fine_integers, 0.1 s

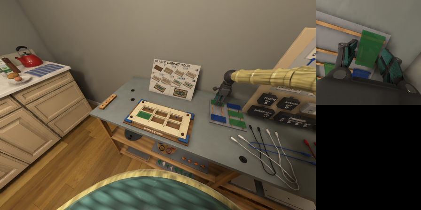R 923 -239 38, 1 0 -100, 100 -3 1, 67. Base. Camera 129 26 618, 69 23 -68, 32 -95 0
92298,-23925,3838,22480,21876,42,6720,0,0,0

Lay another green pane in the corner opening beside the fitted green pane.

92314,-23881,3573,22480,21872,52,6718,-7,0,3
